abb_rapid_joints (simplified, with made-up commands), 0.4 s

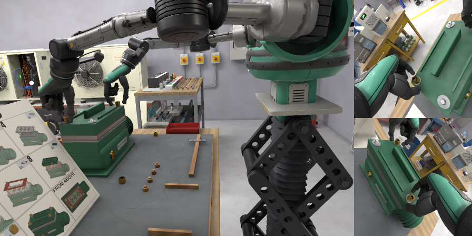R joints 86 29 -88 85 67 -57 32, 578 -17 196, -1 0 -100, 87 49 -1, 19, tips 15 23 125, 15 71 125, 6 43 74, -10 40 66, -21 39 60. L joints 97 35 -105 62 104 -45 -7, 661 186 195, -1 0 -100, -86 51 1, 19, tips 15 -23 124, 15 -70 125, 7 -43 74, -10 -40 66, -22 -39 60. Torso joints 359. Base. Camera 213 852 374, 16 -95 -27, -99 -15 -6
T_ROB_R: MoveAbsJ [86.3,28.8,-87.7,84.9,67.1,-57.1,31.9], v10, fine, tool0;
T_ROB_R: g_MoveTo 18.8;
T_ROB_R: Set_thumb [15.1,23.3,124.6];
T_ROB_R: Set_index [15.3,71.2,125.3];
T_ROB_R: Set_middle [6.0,43.2,73.7];
T_ROB_R: Set_ring [-9.8,40.1,65.7];
T_ROB_R: Set_little [-21.5,39.1,59.6];
T_ROB_L: MoveAbsJ [96.6,35.0,-105.3,61.8,103.7,-44.6,-6.8], v10, fine, tool0;
T_ROB_L: g_MoveTo 18.6;
T_ROB_L: Set_thumb [15.3,-23.1,123.9];
T_ROB_L: Set_index [15.4,-70.2,125.1];
T_ROB_L: Set_middle [6.5,-43.3,74.2];
T_ROB_L: Set_ring [-9.5,-40.1,65.8];
T_ROB_L: Set_little [-21.6,-39.0,59.7];
Set_torso [359.1];
Set_base [0.0,0.0,0.0];

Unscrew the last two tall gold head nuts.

T_ROB_R: MoveAbsJ [86.6,28.6,-87.8,84.7,66.8,-57.8,32.4], v10, fine, tool0;
T_ROB_R: g_MoveTo 8.5;
T_ROB_R: Set_thumb [15.2,31.4,124.6];
T_ROB_R: Set_index [15.4,64.1,125.4];
T_ROB_R: Set_middle [5.9,43.5,73.5];
T_ROB_R: Set_ring [-9.8,40.1,65.8];
T_ROB_R: Set_little [-21.0,39.1,58.9];
T_ROB_L: g_MoveTo 11.3;
T_ROB_L: Set_thumb [15.4,-28.4,123.9];
T_ROB_L: Set_index [15.5,-64.3,125.2];
T_ROB_L: Set_ring [-9.6,-40.2,66.5];
T_ROB_L: Set_little [-21.4,-39.2,59.6];
Set_base [-0.1,0.1,0.0];
